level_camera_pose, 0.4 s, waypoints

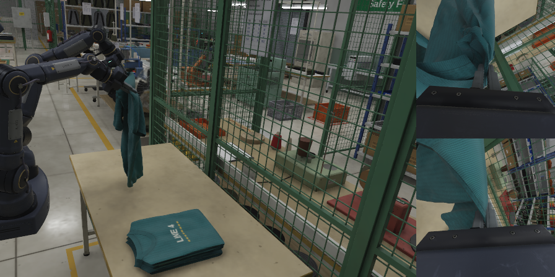R -304 324 1373, 70 54 47, 62 -78 -3, 3. L -385 290 1566, 46 84 28, 0 -31 95, 7. Base. Camera 904, 3 35 94, 100 -8 0
R424581593570554547562422497003 L404572641546584528500469595007 B500500500

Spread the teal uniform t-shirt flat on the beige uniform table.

R424581593570554547562422497002 L404573642546584528500469595004
